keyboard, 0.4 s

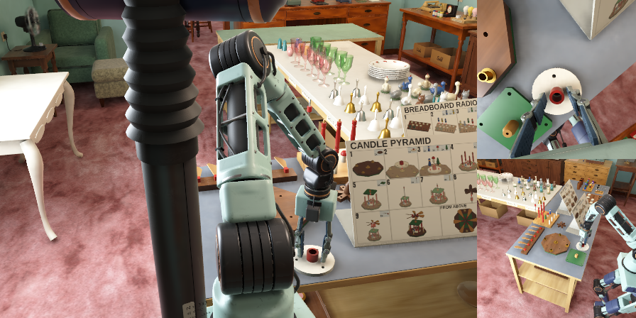R 184 758 945, -1 100 0, 94 1 -35, 50. Base. Camera 794, -1 45 89, 100 2 0

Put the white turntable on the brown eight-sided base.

> x29
